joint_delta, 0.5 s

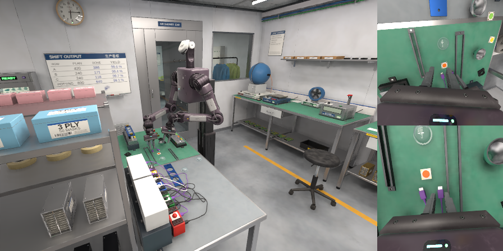R joints 13 4 -24 72 -60 -64 -10, 429 -14 38, -1 25 -97, 100 2 0, 22. L joints -25 14 -30 123 25 -77 86, 338 107 135, 27 -8 -96, 94 -18 28, 30. Torso joints 922. Base. Camera 740 1393 790, -40 -84 -36, -90 44 -2

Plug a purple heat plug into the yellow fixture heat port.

R514513460453568544462478 L503493505495496497497500 B500500500
